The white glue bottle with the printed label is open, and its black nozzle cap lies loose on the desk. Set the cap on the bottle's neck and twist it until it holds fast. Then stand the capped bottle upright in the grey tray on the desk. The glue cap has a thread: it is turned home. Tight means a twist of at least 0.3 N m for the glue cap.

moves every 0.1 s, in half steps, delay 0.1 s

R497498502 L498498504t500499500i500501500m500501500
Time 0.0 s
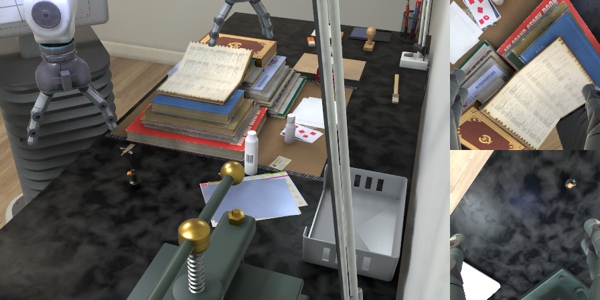C533 R430625469500600500590500543126t500425646i512574647m488574647e335577487 L511614562500600500409500458126t500575645i512426647m488426647e515565658

R499500503500498500500t500506500i500494500m500494500 L499498498500506500500t500494500i500506500m500506500
R504504507500494500500t500512500i500489500m500489500 L500502488500516500500t500488500i500512500m500512500
R509508511500488500500t500511500i500489500m500489500 L501508478503526501500t500489500i500511500m500511500
R511512515500484500500t500509499i500490499m500490499 L504514472504536500500t500491500i500511500m500511500e520630435
R515516517500480500500t500507500i500489500m500489500 L506516466504544500500t500493500i500511500m500511500e512602430
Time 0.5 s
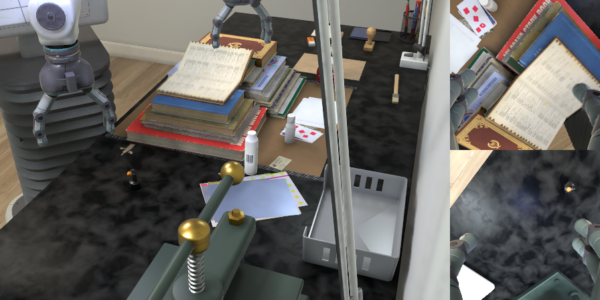C533 R432627471499600500587500549105t500438646i512560647m488560647e337578487 L512616557499600502403500474105t500562646i512440647m488440647e518582650

R515518521499478498500t500506500i500489500m500489500 L506514462504548500500t500495500i500511500m500511500e508564430
R517522525499474498500t500506500i500488500m500488500 L504514459504550500500t500494500i500511500m500511500e507538433
R521524527500472500500t500506500i500489500m500489500 L505514458504550500500t500493500i500510500m500510500e506520443
R523528528500470500500t500507500i500489500m500489500 L505516458503552498500t500492500i500504500m500504500e505512446
R525528527500468500500t500508500i500495500m500495500 L507518457503552498500t500492500i500504500m500504500e505506449
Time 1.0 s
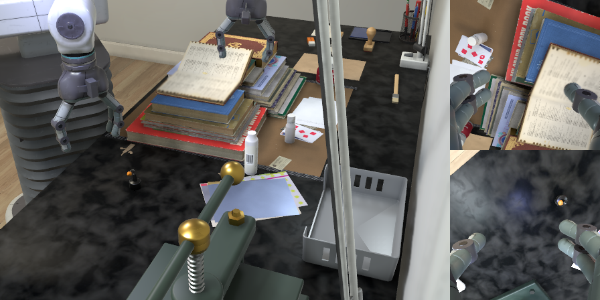C533 R438634477500600500573500569078t500448646i512543647m488543647e342580488 L514621546501600506402500520079t500552646i512455647m488455647e520591635

R522530526500468500500t500509500i500496500m500496500 L506516459503550498500t500501500i500501500m500501500e504500451
R522530526499470498500t500509500 L506514459503550498500t500495500i500509499m500509499e503496454
R522532529499470498500t500501500i500496500m500496500 L505516458503552498500t500499500i500501500m500501500e503496457
R520530526500470500500t500512498i500487498m500487498 L505516458502550496500t500495499e500500456
R520530526500470500500t500501500i500499500m500499500 L505516458502550496500e498502457
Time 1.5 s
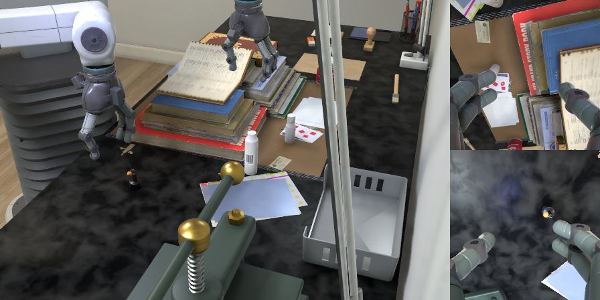C533 R445643484499600500548501588054t500462645i512533646m488533646e348584490 L517626534507599508424500565070t500546646i512458647m488458647e521590624

R518530522500472500500t500501500i500503500m500503500 L505516460502550496500e498500462
R517530520502474499500 L505516460502552496500e497502460
R515528517501476497500i500503500m500503500 L506516459501552495500e496508461
R511524515499478498500 L506514459501550495500e495510464
R508522514499482498500 L504514463500546496500
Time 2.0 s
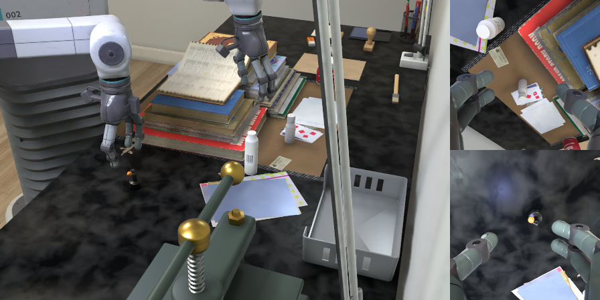C533 R449651488500600500529500596061t500460646i512538646m488538646e352587493 L519631524513599507457500590070t500544645i512457647m488457647e520591615

R507520512500484500500 L502512468501540497500
R506516510500486500500 L503510473501534497500
R505512509500490500500 L501506478500528496500
R503508505500492500500 L502504483498522497500
R500504504 L498502489499514498500
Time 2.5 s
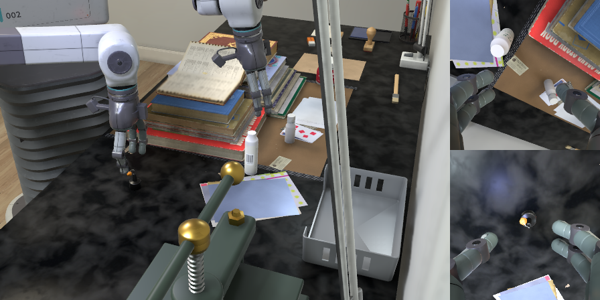C533 R451655491500600500518500598061t500460646i512538646m488538646e355590494 L520634517517599503485500599070t500544645i512457647m488457647e519592610

L498498497
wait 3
R498496501
hold
R497494502 L495494503
hold
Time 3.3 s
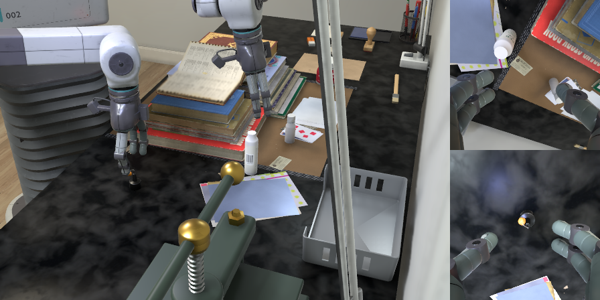C533 R452656491500600500518500598061t500460646i512538646m488538646e355590494 L520634516517598502487500599070t500544645i512457647m488457647e519592610

R497494502
hold
hold
R498520501t500503500i500497500m500497500
R499542503t500505500i500495500m500495500
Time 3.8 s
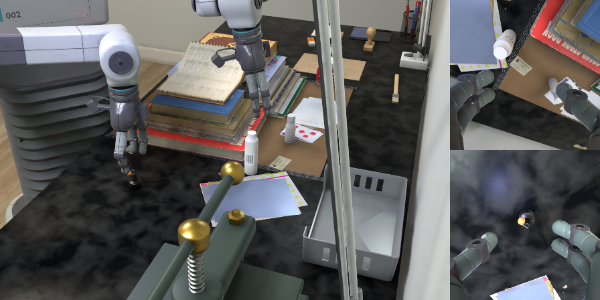C533 R452657491500600500518500598061t500460646i512538646m488538646e355590494 L520634516517598502487500599070t500544645i512457647m488457647e519592610

R498558504t500505500i500495500m500495500
R498558504499498498500t500505500i500495500m500495500
R497550502t500505500i500495500m500495500e508520509
R498532501t500505500i500495500m500495500
R498516501t500505500i500495500m500495500
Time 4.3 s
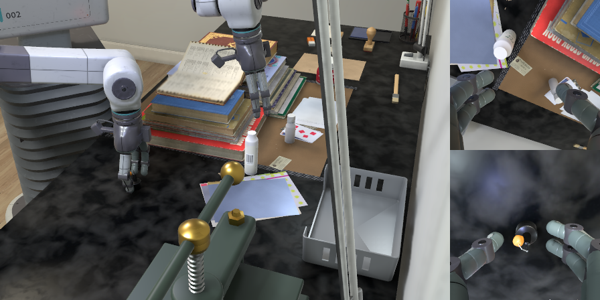C533 R452670491500600500517500599045t500468646i512530647m488530647e356596496 L520634516517598502487500599070t500544645i512457647m488457647e519592610

Rt500505500i500495500m500495500
Rt500505500i500495500m500495500
Rt500505500i500495500m500495500
Rt500505500i500495500m500495500
Rt500505500i500495500m500495500
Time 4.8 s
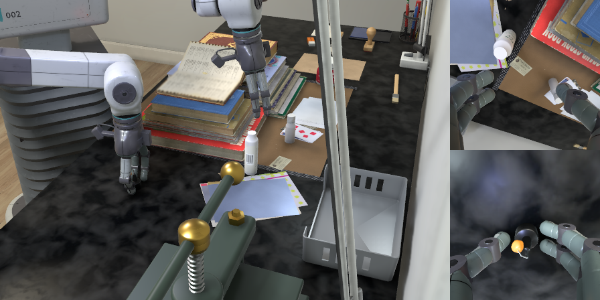C533 R452671491500600500517500599029t500477646i512522647m488522647e356597496 L520634516517598502487500599070t500544645i512457647m488457647e519592610

Rt500505500i500495500m500495500
Rt500505500i500495500m500495500
Rt500505500i500495500m500495500
Rt500501500i500499500m500495500
Rt500506498i500496499m500496499
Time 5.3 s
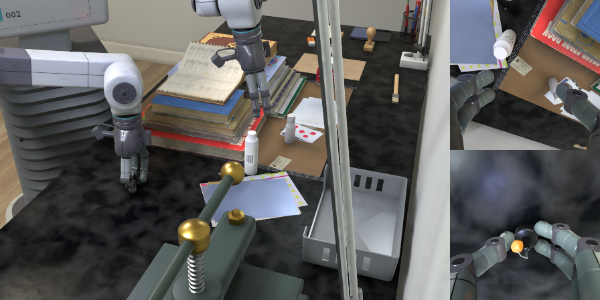C533 R452671491500600500517500599020t500481646i512519647m488517647e356597496 L520634516517598502487500599070t500544645i512457647m488457647e519592610

Rt500517492i500487495m500488495
Rt500523489i500482493m500484493
hold
Rt500520491i500482493
hold
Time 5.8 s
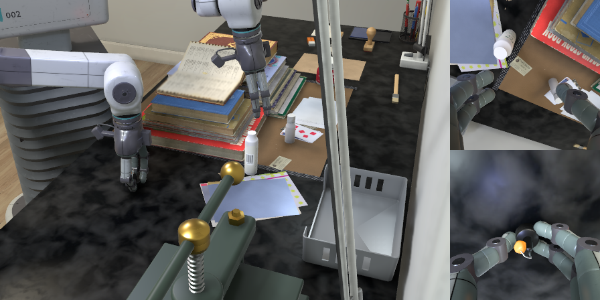C533 R452671491500600500517500599016t500483645i512518647m488516646e356597496 L520634516517598502487500599070t500544645i512457647m488457647e519592610

R497494502
R496476500500494500500
R495454499500484500500
R494426497500474500500
R491406496500466500500
R489388493500460500500e492444486
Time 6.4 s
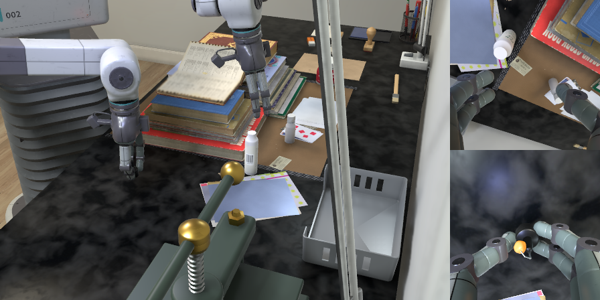C533 R451655490501600500496500600016t500483645i512518646m488516646e354591494 L520634516517598502487500599070t500544645i512457647m488457647e519592610

R486382492500456500500e492440486 L496496500501500497500
R480382489500452500500t500521490i500481492m500484493e488444488 L485498495501500490500
R467390480501450502500t500520492i500482493m500485494e480450489 L471500489501500478500
R448416463501450502500t500523490i500480492m500483493 L455500482505500465500
R431448450501450502500t500522490i500481492m500484493 L440502477508502454500e481504432
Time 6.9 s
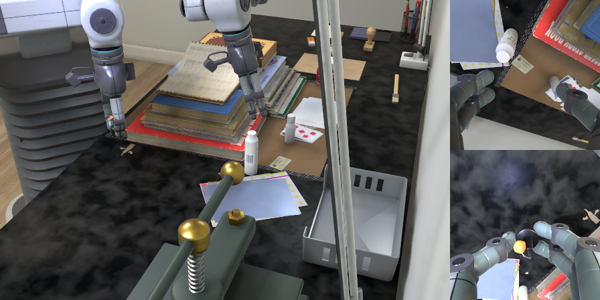C533 R442629484500600500454500589016t500484645i512518646m488515646e346576490 L514635514535594505487500599070t500544645i512457647m488457647e517593605

R428484447500460500500t500521490 L433504472506502448500e479484420
R437502451500468500500t500520491i500482493m500485494 L432506470506500443500e473470409
R453512467500476500500 L448520475506500443500e468466410
R469514479501484502500 L467534480505500446500e463460413
R485508490501492502500 L487542486506500455500e464468426
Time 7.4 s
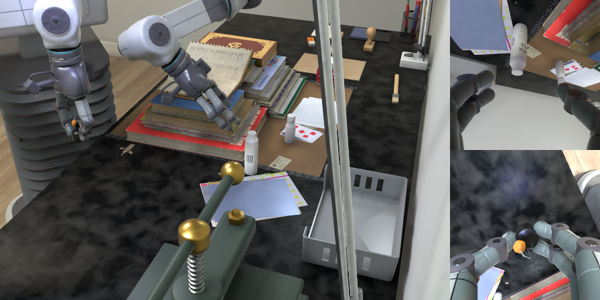C533 R430630475500600500434500575016t500484645i512518646m488515646e334577486 L502639507572569509488500599070t500544645i512457647m488457647e510586584

R494500497 L498540489504502463500e465480440
L503536494503502473500e470494457
L502524496502500480500e477500469
L502512499501500490500e484502481
hold
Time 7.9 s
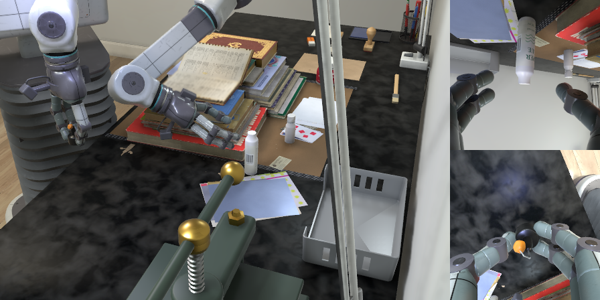C533 R429631474500600501434499575016t500484645i512518646m488515646e333577486 L503647505586550510488500599070t500544645i512457647m488457647e504584574

hold
hold
hold
hold
L506512503t500495501i500505500m500505500e497494495
L517526506e498490492
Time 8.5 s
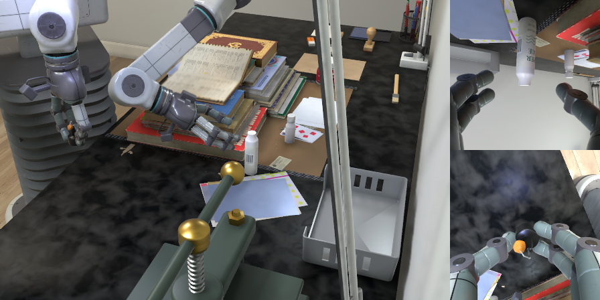C533 R429631474500600500434499575016t500484645i512518646m488515646e333577486 L503647505586550510488500599069t500544645i512457647m488457647e504583574

L527536507t500495500i500505500m500505500e498498497
L532540507t500495500i500505500m500505500e501512502
R498496501499500498500 L534540506t500495500i500505500m500505500
L532538507t500495500i500505500m500505500
L525524504t500495500i500505500m500505500
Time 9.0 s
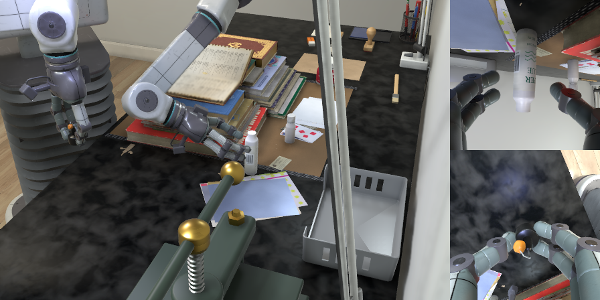C533 R429631474500600500434500575016t500484645i512518646m488515646e333577486 L511658506586550510488500599053t500536646i512465647m488465647e505585575

L518516503t500494500i500506500m500506500
L509506504t500494500i500506500m500506500
Lt500494500i500506500m500506500
Lt500494500i500506500m500506500
Lt500494500i500506500m500506500
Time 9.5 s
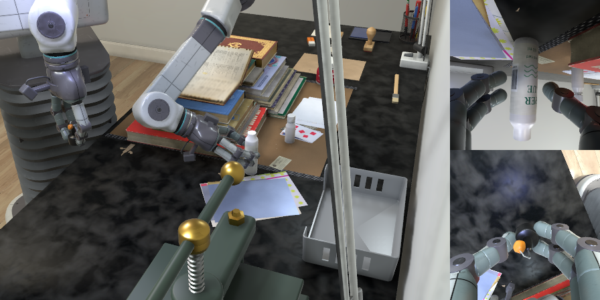C533 R429631474500600500434500575016t500484645i512518646m488515646e333577486 L515661507586550510488500599036t500527646i512473647m488473647e505586576

Lt500494500i500506500m500506500
Lt500494500i500506500m500506500
Lt500494500i500506500m500506500
Lt500494497i500505498m500505498
Lt500482492i500514494m500513494
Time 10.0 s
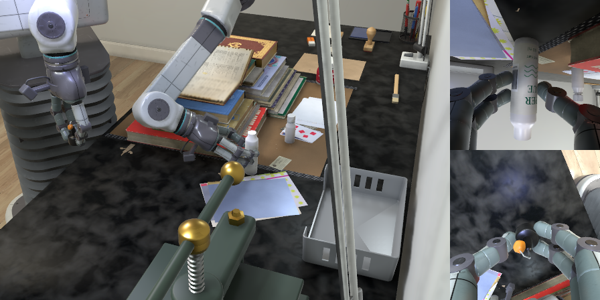C533 R429631474500600500434500575016t500484645i512518646m488515646e333577486 L515661507586550510488500599024t500521647i512479648m488479648e505586576

Lt500472486i500522491m500521491
Lt500470484i500523490m500523490
Li500523490
Lt500471485i500524490m500523490
hold
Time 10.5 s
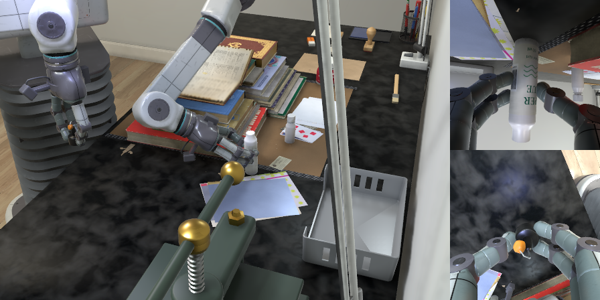C533 R429631474500600500434500575016t500484645i512518646m488515646e333577486 L515661507586550510488500599021t500519645i512480646m488480646e505586576

L496494500500502500500t500472486
L485480497500510500500
R499496503 L468466493500522500500
R507496508 L439458487500540500500e505470504
R517494513 L412460480500552500500e501468497
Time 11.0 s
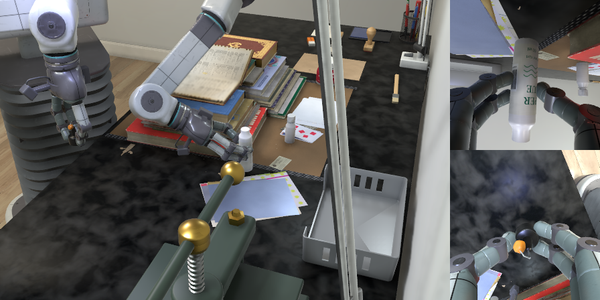C533 R430631474500600500434500575016t500484645i512518646m488515646e334577486 L508656505586550496505500600021t500519645i512480646m488480646e507582577

R524494518 L392470473500558500500e494474490
R533496520500498500500 L382484469502562499500e489486481
R542496524 L381490467500562500500e484488477
R548496530 L382498469500560500500e481496476
R550494531t500519492i500481492 L381498467500558500500e487516486
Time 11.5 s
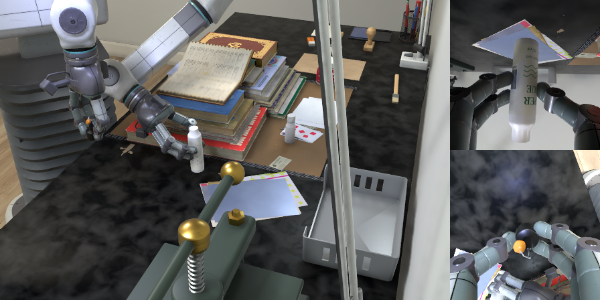C533 R440630480500600500433500574016t500484645i512518646m488515646e343577488 L478652495572550452556500583021t500519645i512480646m488480646e504577573

R546498531 L387500469500556500500e494542497
R538504526 L400500472500548500500e493536495
R535504521 L416502475498538501500e486516485
R528504516 L438500481498526501500
R521508516 L458502488500516500500
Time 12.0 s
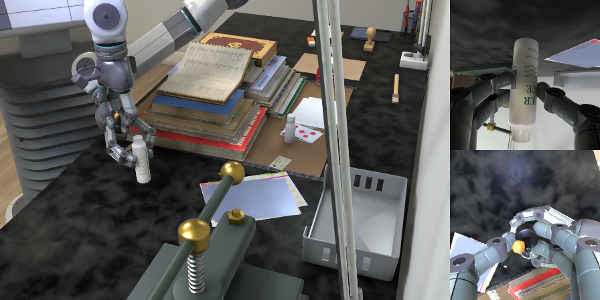C533 R451631486500600500433500574016t500483645i512517646m488515646e354577492 L454653488548550428583500556021t500519645i512480646m488480646e501583570

R514508513 L475500494
R510506508
R505502504
hold
hold
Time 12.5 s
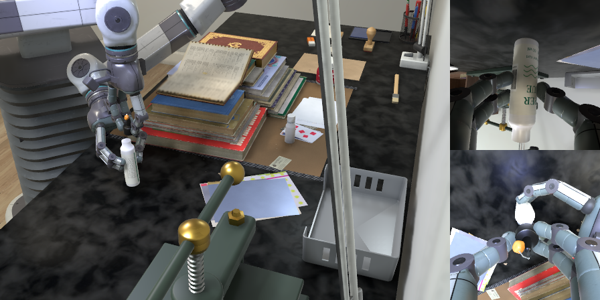C533 R454633488500600500433500574016t500483645i512517646m488515646e357578494 L451654487546550427585500553021t500519645i512480646m488480646e500583569

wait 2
R497496502498500501500
R496498500
R492500498497500499500
R489502497496500498500
R489504497
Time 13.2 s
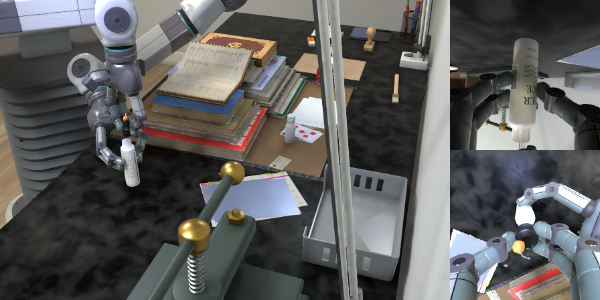C533 R453634487500600498433502574016t500483645i512517646m488515646e355578493 L451654487546550427585500553021t500519645i512480646m488480646e500583569

R491506496496500498500
R493506495
R494506497497492499500
R496506500498484501500
R498506504498468501500
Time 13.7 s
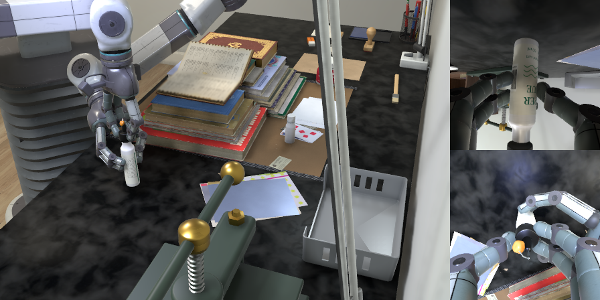C533 R451636486501600496429504570016t500483645i512517646m488515646e354579492 L451654487546550427585500553021t500519645i512480646m488480646e500583569

R499504503498454501500
R498502504499444503500e504496502
R498502504498442504500
R499500503497446502500
R499500503498454501500
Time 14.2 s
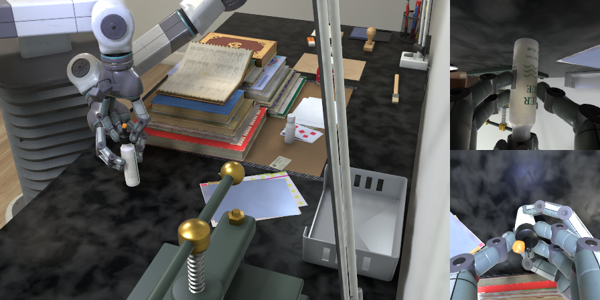C533 R452638486501600495405503530016t500483645i512517646m488515646e354579492 L451654487546550427585500553021t500519645i512480646m488480646e500583569

R498502501500472500500
R496506500500490500500
R496504500
R498500501
hold
Rt500521491i500480492m500485494
